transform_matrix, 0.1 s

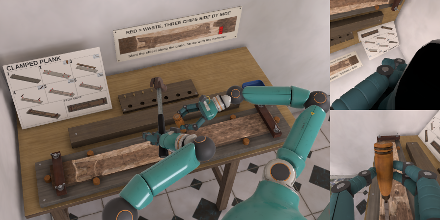R 511 -235 198, 51 78 -37, 83 -55 0, 24, tips 0 -22 144, 12 20 146, -12 20 146. L 496 -27 352, 88 0 -47, 28 80 53, 0, tips 0 3 138, 12 33 61, -12 32 58. Base. Camera -7 528 1376, 40 -50 -77, -78 -62 0
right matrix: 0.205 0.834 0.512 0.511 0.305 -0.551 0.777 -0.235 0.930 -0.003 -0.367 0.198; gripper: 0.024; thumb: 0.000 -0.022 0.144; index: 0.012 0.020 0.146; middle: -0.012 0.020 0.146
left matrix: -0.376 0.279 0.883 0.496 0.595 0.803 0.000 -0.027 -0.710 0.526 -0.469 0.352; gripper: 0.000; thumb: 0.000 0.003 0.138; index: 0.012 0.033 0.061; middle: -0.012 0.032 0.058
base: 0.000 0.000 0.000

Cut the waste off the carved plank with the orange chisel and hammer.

right matrix: 0.204 0.835 0.512 0.511 0.305 -0.551 0.777 -0.235 0.930 -0.002 -0.367 0.199; gripper: 0.009; thumb: 0.000 0.007 0.131; index: 0.012 -0.003 0.137; middle: -0.012 -0.003 0.137
left matrix: -0.388 0.316 0.866 0.490 0.633 0.774 0.001 -0.034 -0.670 0.548 -0.500 0.329; thumb: 0.000 -0.001 0.137; index: 0.012 0.009 0.023; middle: -0.012 -0.013 0.020
